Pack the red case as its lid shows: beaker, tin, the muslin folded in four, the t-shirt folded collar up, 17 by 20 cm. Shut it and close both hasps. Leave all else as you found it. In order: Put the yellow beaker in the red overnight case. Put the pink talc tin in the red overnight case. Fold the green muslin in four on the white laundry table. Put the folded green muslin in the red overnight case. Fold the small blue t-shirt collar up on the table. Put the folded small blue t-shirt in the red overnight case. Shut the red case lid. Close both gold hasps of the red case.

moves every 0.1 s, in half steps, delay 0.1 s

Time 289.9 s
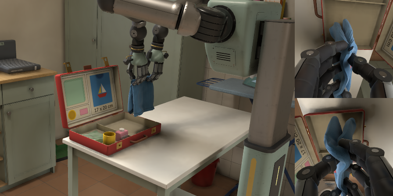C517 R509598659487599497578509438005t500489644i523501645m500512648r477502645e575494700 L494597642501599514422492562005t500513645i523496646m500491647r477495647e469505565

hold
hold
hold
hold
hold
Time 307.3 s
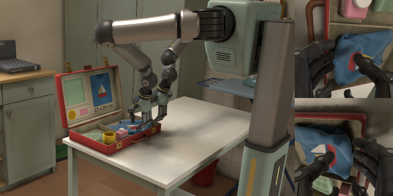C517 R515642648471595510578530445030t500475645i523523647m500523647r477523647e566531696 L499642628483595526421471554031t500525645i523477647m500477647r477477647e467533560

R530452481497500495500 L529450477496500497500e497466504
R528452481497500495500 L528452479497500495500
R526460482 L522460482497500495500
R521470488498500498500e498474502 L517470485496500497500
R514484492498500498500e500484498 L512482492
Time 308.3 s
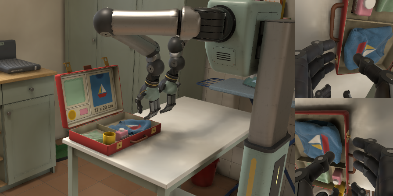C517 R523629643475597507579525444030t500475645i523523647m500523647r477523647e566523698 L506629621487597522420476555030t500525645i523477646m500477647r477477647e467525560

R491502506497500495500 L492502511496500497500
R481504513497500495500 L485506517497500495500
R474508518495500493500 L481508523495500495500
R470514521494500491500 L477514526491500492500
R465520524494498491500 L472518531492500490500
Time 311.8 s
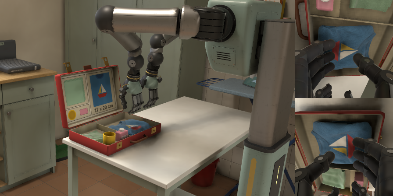C517 R503629658483598505581517443030t500475645i523523647m500523647r477523647e565521697 L487629637492598515419484556030t500525645i523477646m500477647r477477647e467523565

R509498498 L500490502502500502500t500501500i500498500m500498500r500498500
R517496495 L495478503t500505500i500495500m500495500r500495500
R523494494 L491466504t500506500i500494500m500494500r500494500
R530494493 L489458506500502502500t500505500
R537494489500502498500 L482448509499502504500
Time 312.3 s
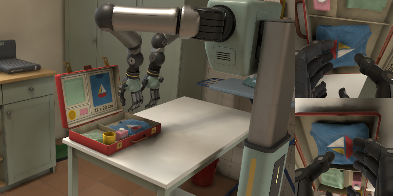C517 R507628657482598505581517443030t500475645i523523647m500523647r477523647e567521698 L485624638491598516419483556039t500529645i523472647m500472647r477473647e467519564

R543492488 L475440512e502464500
R545492486 L471436515499502504500e504462503
R545494486502502500500 L470438517e504462501
R543496486502502498500 L470440517499502504500
R543496486e502494502 L468440518
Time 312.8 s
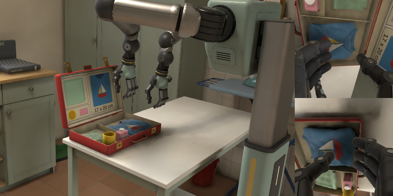C517 R518627654483598506580517442030t500475645i523523647m500523647r477523647e569520701 L477608641488598516421481558042t500531645i523471647m500471647r477471647e468509563

R543496486 L466444520499500504500
R546498484502502500500 L465444522499500504500
R546500484502502498500 L465444522499502504500
R546498484 L465444522499502504500
R544500482 L463446524499500506500e513468519
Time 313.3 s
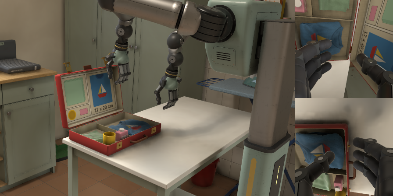C517 R529627650484598508579518442030t500475645i523523647m500523647r477523647e570519702 L467593647485598516422478559042t500531645i523471647m500471647r477471647e470502565

R544502484502502500500 L461450525499500506500e520456526
R544502484 L458452529e519460528
R544502482502502500500 L456458530499500504500
R544506482502502498500 L453472534
R544508482502502500500 L448482539
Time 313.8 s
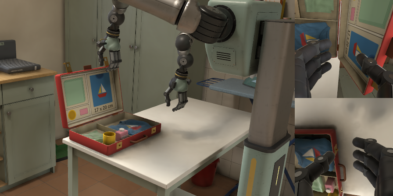C517 R541627646484598510579519441030t500475645i523523647m500523647r477523647e569521700 L455581655481597515423476560042t500531645i523471647m500471647r477471647e474494573

R542506483502502500500 L448490539
R542506483504502501500 L448494539
R536506482e483506481 L455496534502500502500
R531506485502502500500 L464494528
R525504488 L474496522
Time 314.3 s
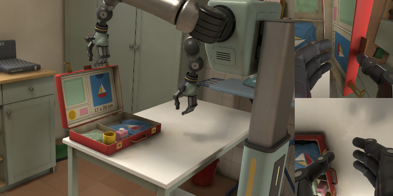C517 R551630642483598512578520440030t500475645i523523647m500523647r477523647e565524696 L440580665481597515423476560042t500531645i523471647m500471647r477471647e478496585

R518504493 L483496515
R509502496 L495498507
hold
R502498498 L502498498
hold
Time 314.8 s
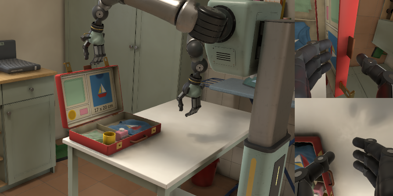C517 R553630641484598512577521440030t500475645i523523647m500523647r477523647e564525695 L437580668481597515423476559042t500531645i523471647m500471647r477471647e480497589

hold
L498504502
L493510507
L490520510
L490530510
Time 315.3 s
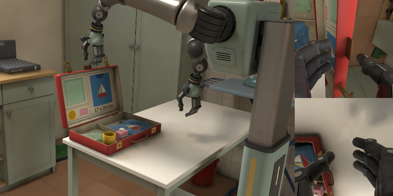C517 R553630640484598512577521440030t500475645i523523647m500523647r477523647e564525695 L435581669481597515423476559042t500531645i523471647m500471647r477471647e480499591

L497536506
L502534498
L507528495
L509518494
L507510495
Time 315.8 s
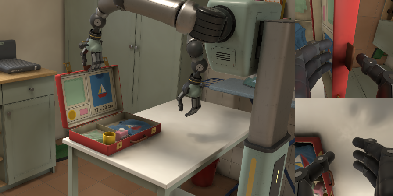C517 R553630641484598512577521440030t500475645i523523647m500523647r477523647e564525695 L434590670481597515423476559042t500531645i523471647m500471647r477471647e480504592

L505502497
hold
hold
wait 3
L505496497
hold
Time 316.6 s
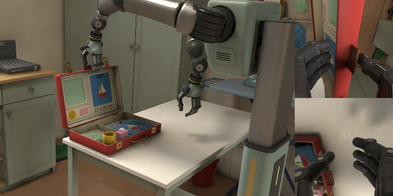C517 R553630641484598512577521440030t500475645i523523647m500523647r477523647e564525695 L435591669481597515423476559042t500531645i523471647m500471647r477471647e479504591

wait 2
L505500497
L507498493
L512496490
L514494488
L517492487498500498500
